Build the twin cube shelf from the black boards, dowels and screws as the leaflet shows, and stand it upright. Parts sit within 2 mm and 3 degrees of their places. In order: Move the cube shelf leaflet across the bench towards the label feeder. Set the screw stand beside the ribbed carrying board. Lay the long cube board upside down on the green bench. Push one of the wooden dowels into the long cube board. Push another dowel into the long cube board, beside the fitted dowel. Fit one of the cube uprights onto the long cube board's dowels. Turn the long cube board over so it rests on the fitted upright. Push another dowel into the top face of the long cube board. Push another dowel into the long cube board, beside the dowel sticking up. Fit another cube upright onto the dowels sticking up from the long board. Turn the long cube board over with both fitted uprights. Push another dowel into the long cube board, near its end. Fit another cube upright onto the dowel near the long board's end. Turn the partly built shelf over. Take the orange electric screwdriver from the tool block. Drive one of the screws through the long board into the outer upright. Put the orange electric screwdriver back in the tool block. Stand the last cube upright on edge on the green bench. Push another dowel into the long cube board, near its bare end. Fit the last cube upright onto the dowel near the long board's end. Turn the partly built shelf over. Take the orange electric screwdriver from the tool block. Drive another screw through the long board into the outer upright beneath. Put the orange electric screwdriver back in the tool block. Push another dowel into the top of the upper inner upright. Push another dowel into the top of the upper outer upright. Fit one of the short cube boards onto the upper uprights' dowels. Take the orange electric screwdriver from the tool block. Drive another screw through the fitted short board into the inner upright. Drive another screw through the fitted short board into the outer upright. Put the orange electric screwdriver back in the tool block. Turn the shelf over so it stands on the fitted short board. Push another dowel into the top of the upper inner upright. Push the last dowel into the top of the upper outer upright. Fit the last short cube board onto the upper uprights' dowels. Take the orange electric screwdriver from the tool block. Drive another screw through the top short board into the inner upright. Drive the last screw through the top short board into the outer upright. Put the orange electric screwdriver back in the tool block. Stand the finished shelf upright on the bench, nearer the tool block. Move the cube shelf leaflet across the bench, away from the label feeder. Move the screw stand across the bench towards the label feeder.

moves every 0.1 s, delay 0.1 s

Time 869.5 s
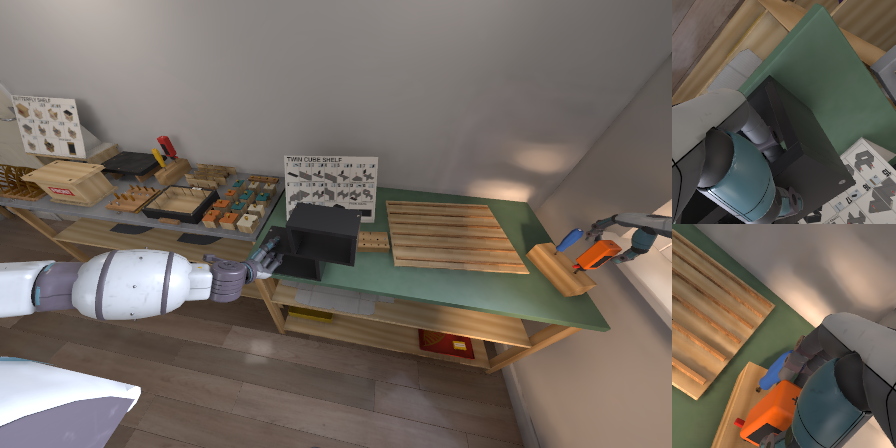C545 R709639360500600501499499600065t522516653i530600655m506601654e662577233 L445657378540500592500400500010t522464655i529434654m507433653e341572284

hold
R500501500
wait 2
R500500500
Rt500502500i500498500m500498500
Rt500505500i500495500m500495500
hold
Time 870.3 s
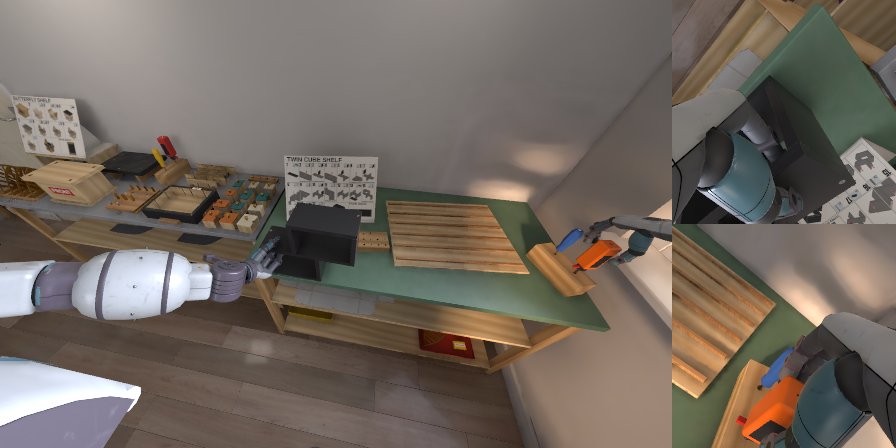C545 R709640360501600501499499600064t522516653i530600655m506601654e662577233 L445657378540500592500400500010t522464655i529434654m507433653e341572284

Rt500505500i500495500m500495500
Rt500504500i500495500m500495500
Rt500504500i500495500m500495500
Rt500504500i500494500m500495500
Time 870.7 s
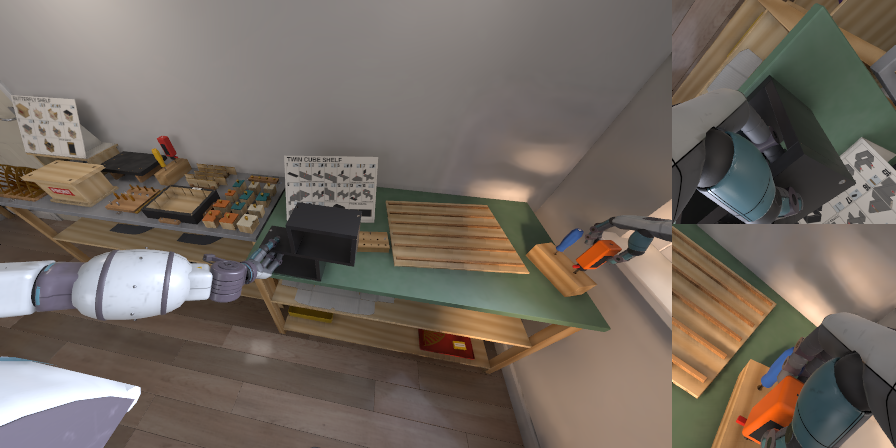C545 R709640360501600501499499600053t522521653i530594655m506594654e662577233 L445657378540500592500400500010t522464655i529434654m507433653e341572284

Rt500504500i500494500m500495500
Rt500504500i500494500m500495500
Rt499504500i500494500m500495500
Rt499500500i500498500m500495500
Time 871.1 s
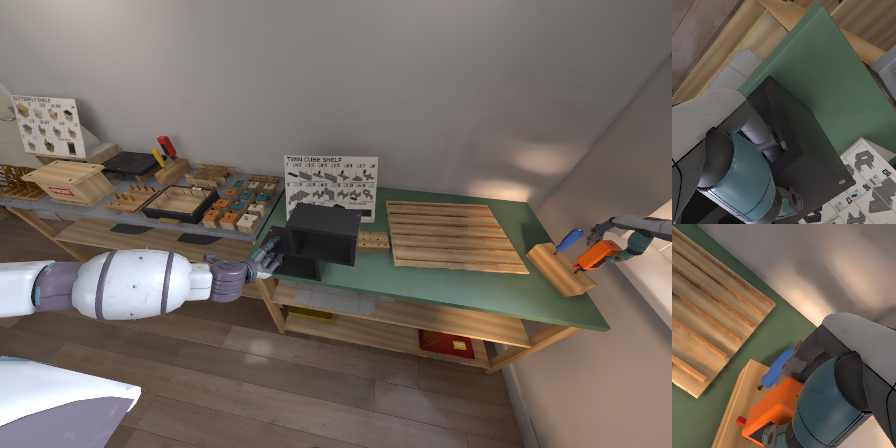C545 R709640360501600501499499600041t522526654i530586655m506587654e662577233 L445657378540500592500400500010t522464655i529434654m507433653e341572284

Rm500495500
Rt500509498i500494498m500498499
Rt502526494i500484496m500495498
Rt504540487i500475492m500490496
